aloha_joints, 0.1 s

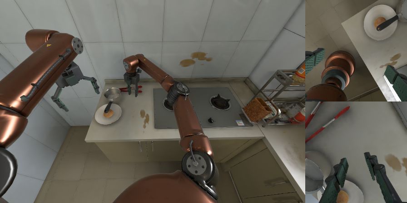R joints 74 63 -43 52 -103 99 -110, 716 -447 111, 6 3 -100, -92 -38 -7, 44. L joints 137 16 -98 45 136 -98 55, 636 -111 352, 0 0 -100, 0 -100 0, 138. Torso joints 302. Camera 132 -58 780, 46 -48 -75, -72 -69 0
[2.391, 0.273, -1.718, 0.786, 2.379, -1.703, 0.964, 1.00, 1.299, 1.094, -0.750, 0.900, -1.794, 1.727, -1.922, 0.32, 0.302]

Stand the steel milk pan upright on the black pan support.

[2.390, 0.274, -1.718, 0.786, 2.380, -1.703, 0.964, 1.00, 1.416, 0.935, -0.788, 0.695, -1.861, 1.677, -1.890, 0.32, 0.302]
